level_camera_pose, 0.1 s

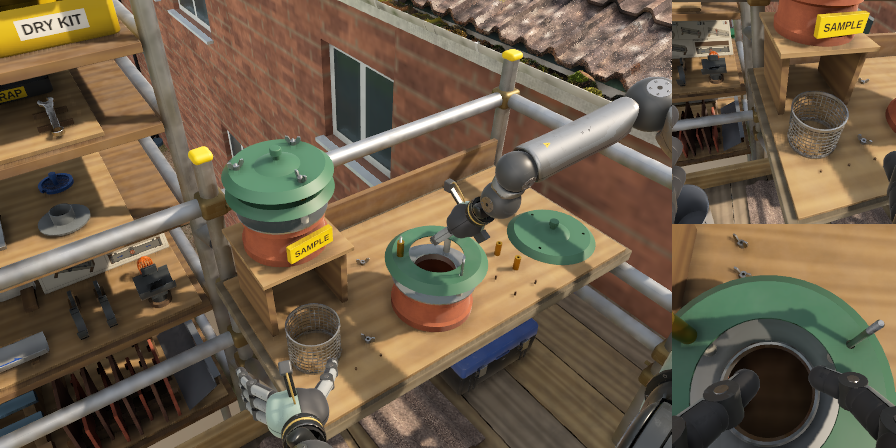R 224 819 954, -33 80 50, 78 -7 62, 31, tips 0 -25 145, 23 102 130, 0 24 146, -23 102 129. L -105 748 521, -23 40 89, 97 0 25, 126, tips 0 76 145, 23 -74 147, 0 -74 147, -23 -74 147. Base. Camera 1052, -2 63 77, 100 4 0
R556705488467580550578493562031t500500500i500500500m500500500r500500500 L474687380477540589597500525126t500500500i500500500m500500500r500500500 B500500500

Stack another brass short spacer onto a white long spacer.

R569705493469580552581493558031
